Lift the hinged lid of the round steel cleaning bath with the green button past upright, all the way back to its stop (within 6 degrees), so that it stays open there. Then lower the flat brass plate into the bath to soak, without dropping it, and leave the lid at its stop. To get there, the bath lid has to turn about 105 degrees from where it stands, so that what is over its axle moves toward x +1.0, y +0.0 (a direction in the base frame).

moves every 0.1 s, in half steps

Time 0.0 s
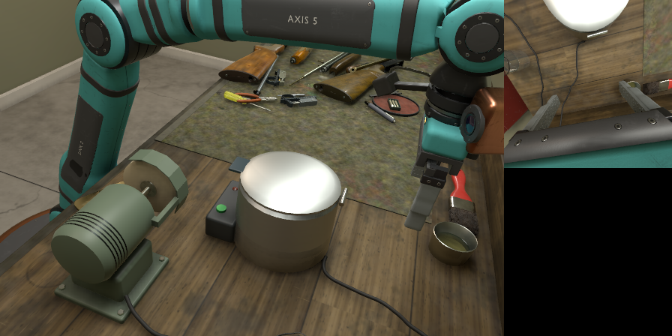C535 R563585360500600500536500593110

R499498502
R493498505500500497500
R484498510497502495493
R463496521493502486500
R440494533488504477494
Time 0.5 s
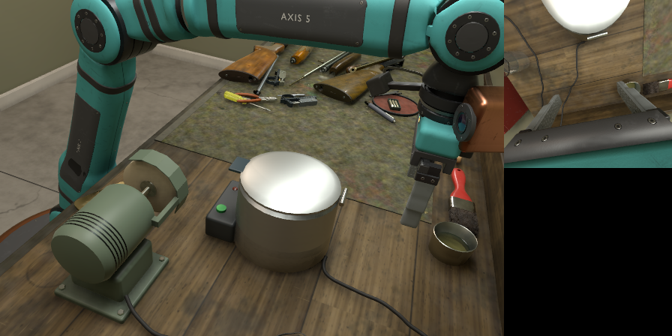C535 R561586361502600499537500593103

R420492545486506467500
R405492553483508462493
R398496555481508457500
R395496558481508457494
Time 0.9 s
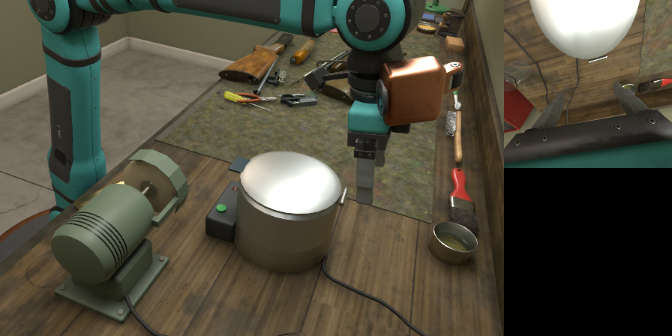C535 R547585369522597490540500592090

R392496558483506459500
R391496559484506463493
R386500563487502473500
R380502566492496482493
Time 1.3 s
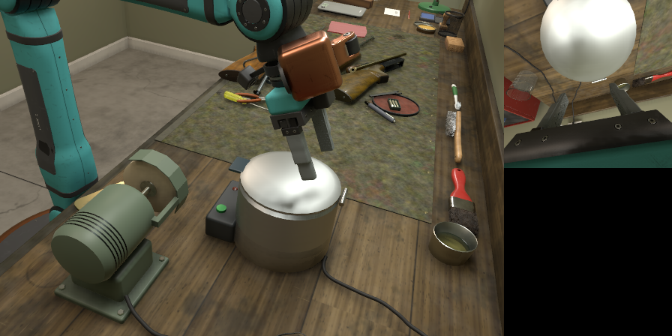C535 R529585378542589480543500590077

R376504568497492492500
R373506568498490496494
R376508568498490499500
R383508563498490499500
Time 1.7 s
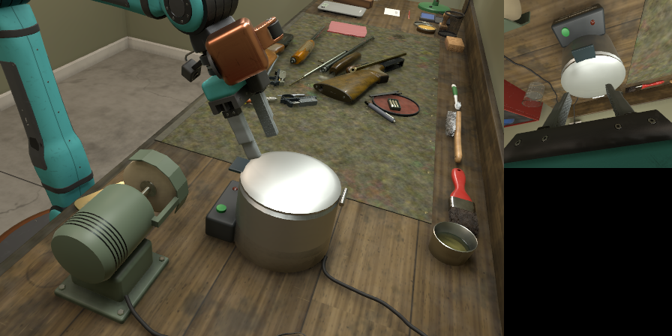C535 R509586389547586480539500592064

R405506553500492500500
R431504538500494500500
R458504522
R478500510500498500497
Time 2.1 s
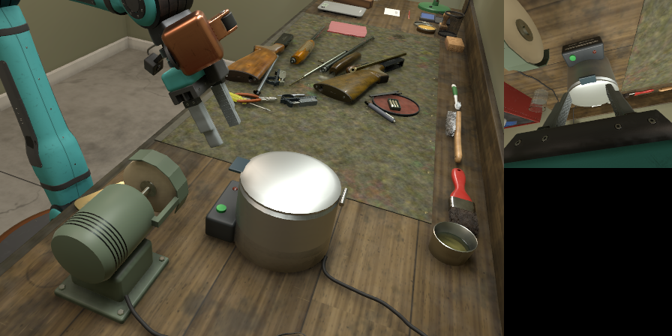C535 R496587396548586482535500594064

R490500505502500501497
hold
hold
hold
hold
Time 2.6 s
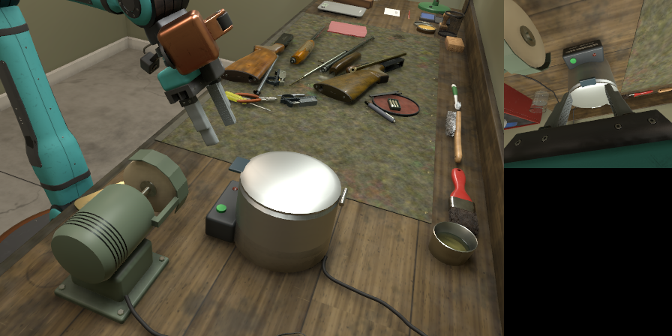C535 R495587397548586482535500594061

hold
hold
hold
R497496500
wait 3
R499500502
R503506500
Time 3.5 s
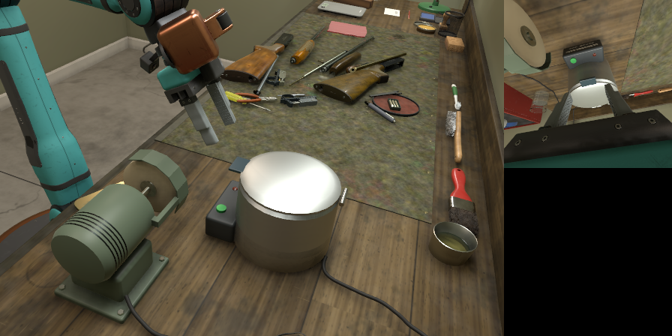C535 R495587397548586482535500594061

R507516498
R516534493
R523550491500500500497
R528558489
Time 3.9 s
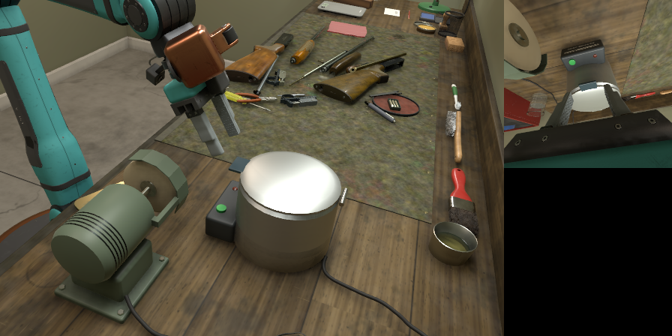C535 R498593396548586482535500594058

R528558489
R523546491
R516532493
R508518497
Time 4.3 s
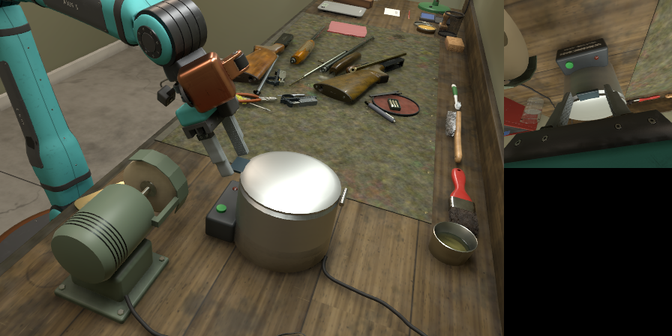C535 R502601394547586482535500594058

R504508498500500500497
R500500500500500500497
R499498502500500500497
hold
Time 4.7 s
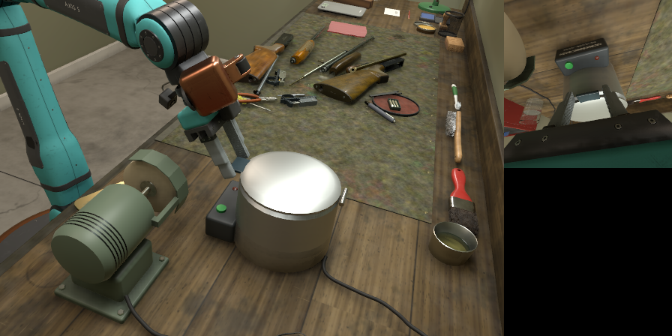C535 R502602394547586483535500594052

R499498502498500499497
hold
R497498500500500500497
R497498500
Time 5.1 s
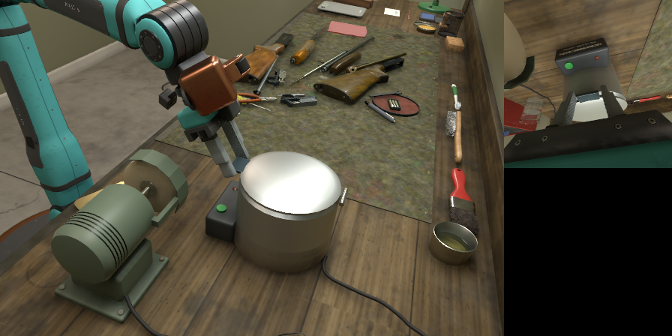C535 R502602394548586482535500594046

R497498500500500500497
hold
R499498502500500500497
hold
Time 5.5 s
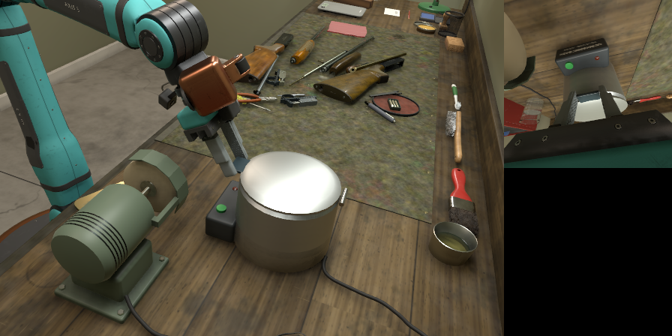C535 R502602394547586482535500594040

R499498502500500500497
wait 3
R499490502
R500478500
R503458500
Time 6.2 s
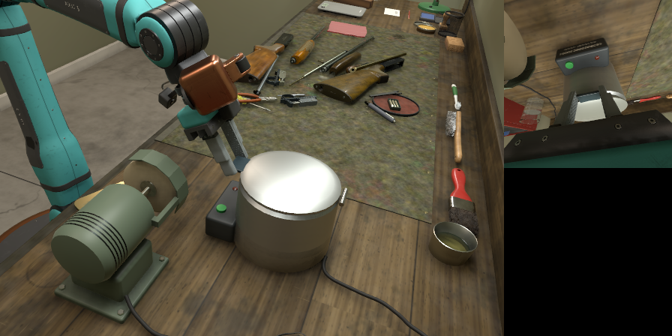C535 R502601394547586482535500594040

R507438498500500500500
R515418495
R525402492502500501500
R537394487
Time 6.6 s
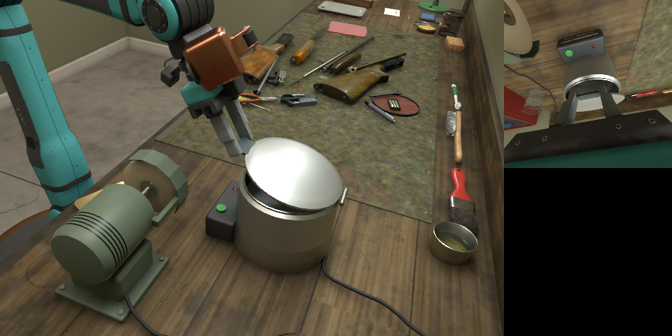C535 R504589393546587483535500594040

R548392483
R559398477500500500500
R569404475
R579412470500500500500
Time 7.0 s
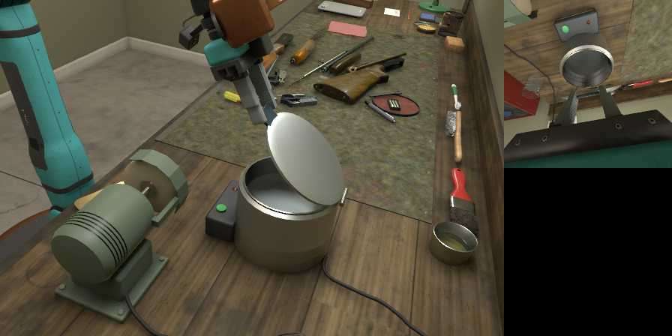C535 R513572390545588483535500594040

R585422468
R594432464500500500500
R601444462500500500500
R605456461
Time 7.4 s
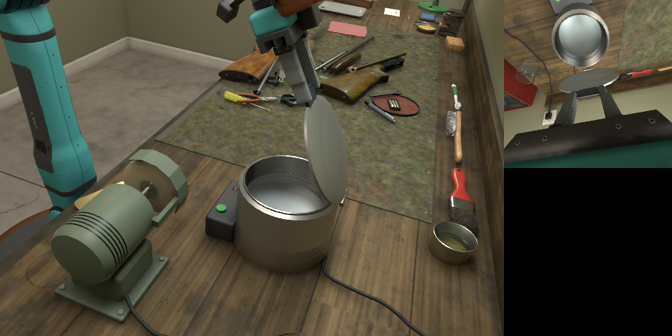C535 R527561385544588484535500594040

R609468459500500500500
R609482459
R609494459500500500500
R597504464500500500500
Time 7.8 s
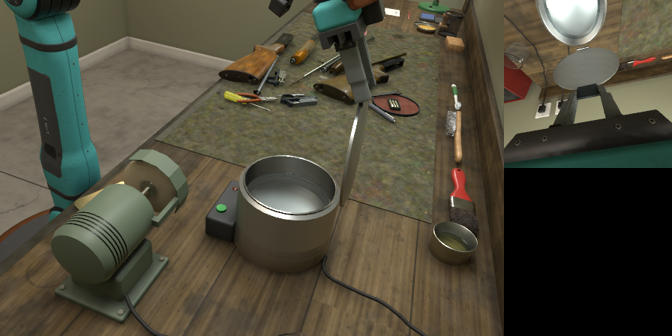C535 R545556378544588484535500594040

R581510470
R558510478500500500500
R539508486
R519506493500500500497
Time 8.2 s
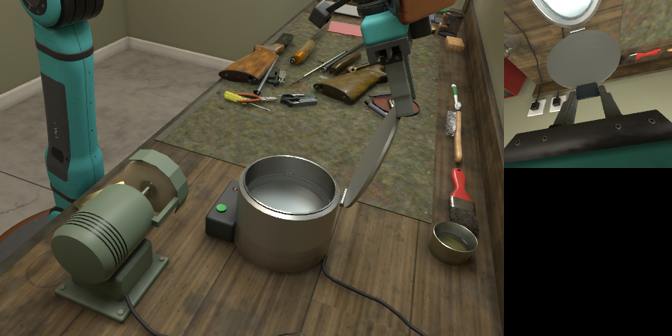C535 R557558374543589484535500594040

R508502497
hold
hold
hold
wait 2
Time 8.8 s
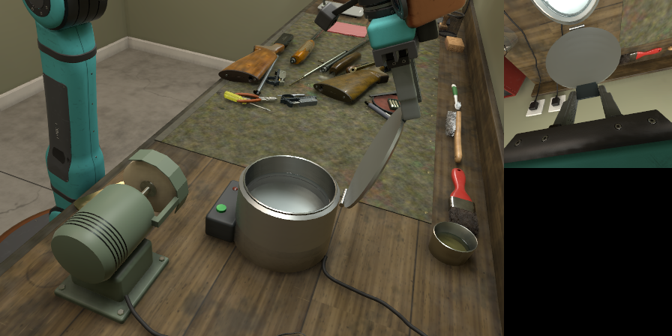C535 R558558373543589484535500594040

R499500502500500500520
hold
hold
hold
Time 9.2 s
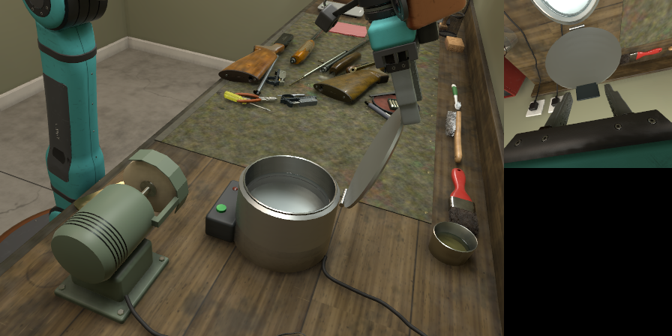C535 R558559373543589484535500594060

R492494503
R481492507
R457488516
R428486528
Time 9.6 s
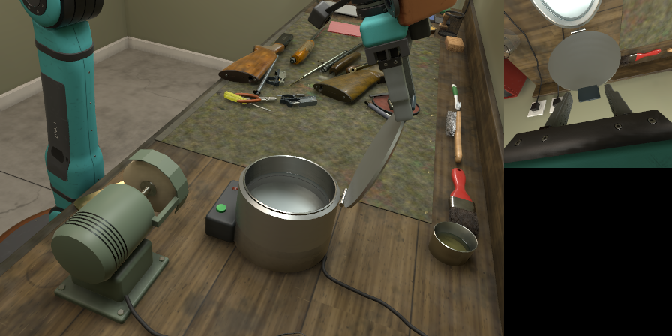C535 R554558374543589484535500594060

R408490534500508500500
R399502535500522500500
R402516532500536500500
R407528528502544501500
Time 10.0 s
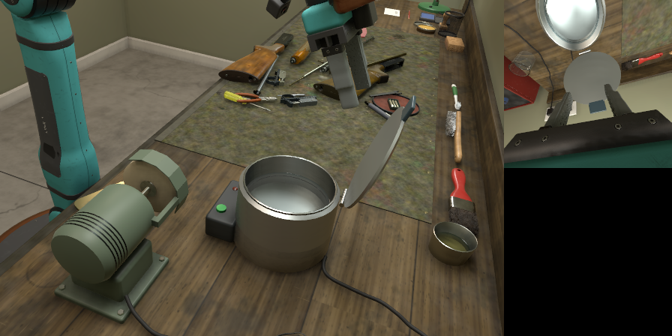C535 R538559380541589479546500589060

R410534528502546501500
R408538527502546501500
R407538528502546501500
R407538528502546501500
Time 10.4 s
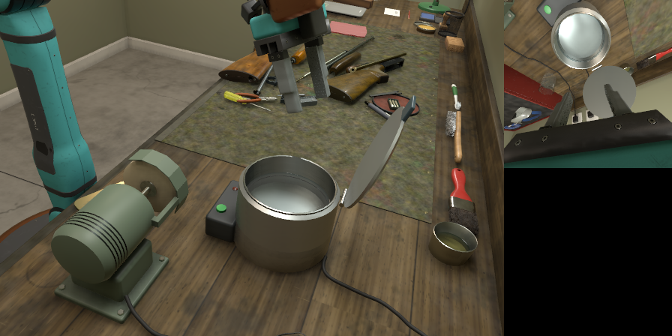C535 R524565384534589470568499573060

R407538528502548501500
R408538527502548501500
R407538528502548501500
R407538528502546501500
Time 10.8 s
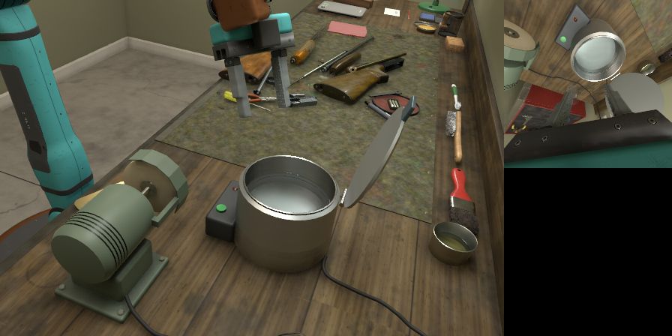C535 R509572388525589463585498552060

R407538528502546501500
R407538528502546501500
R407538528502546501500
R407538531502546501500
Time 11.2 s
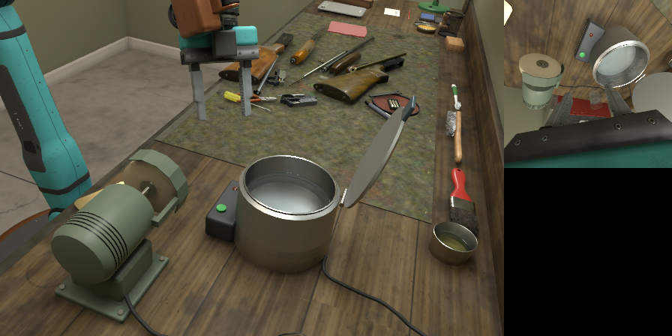C535 R494579393514590458596498528060

R407540531503546500500
R407540531503546500500
R406538530502548501500
R406538530503548503500
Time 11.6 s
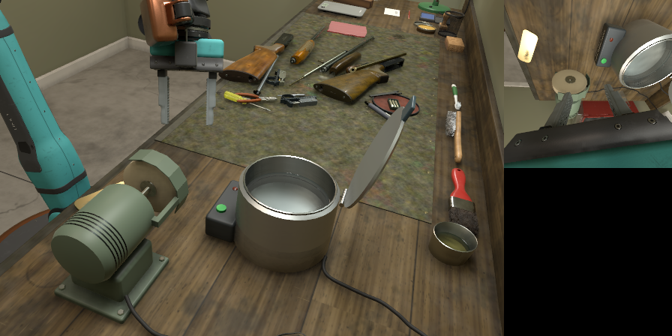C535 R478585398503590457600497501060

R407540531503548503500
R409544530503546503500
R412546530502546501500
R413548528502546501500
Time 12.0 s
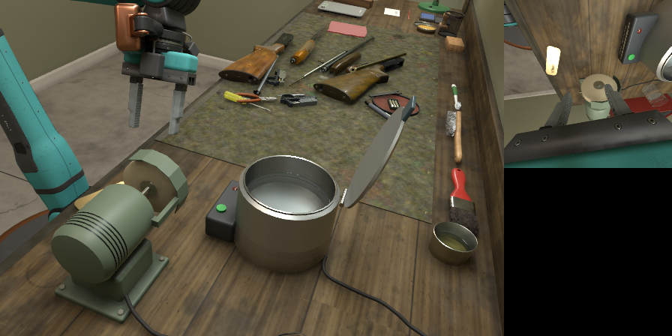C535 R464593402491591459597498475060

R416554528503546500500
R418558525504548501500
R424566522504548501500
R432572518502548501500
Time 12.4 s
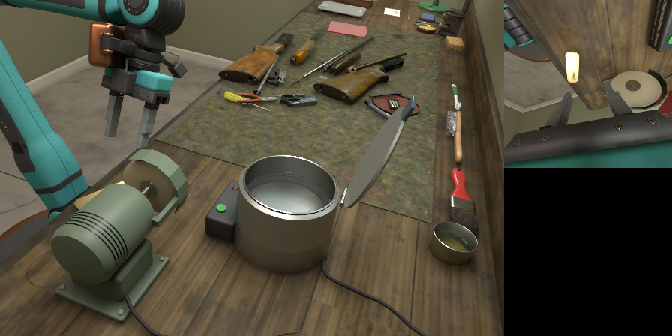C535 R450603406481591464586499450060

R441576513502544501500
R452576509502542501500
R468566504502536501500
R480552502502526501500
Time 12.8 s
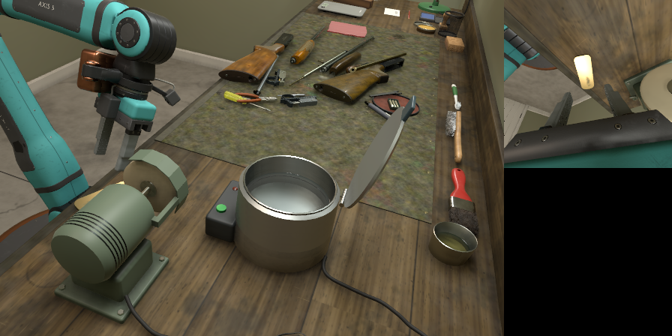C535 R443615408472591470572499431060

R492532501502516501500
hold
R498504499
hold
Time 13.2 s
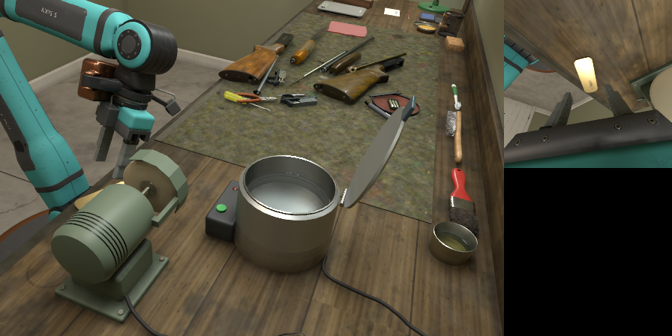C535 R442618408471591472569500428060

hold
hold
R498508499
R495518496
R488536492500502500500
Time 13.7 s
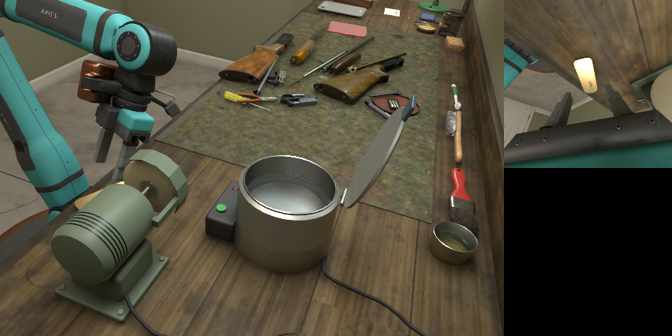C535 R442620407471591472569500428060

R484550489
R482556487
R485552487
R486542488
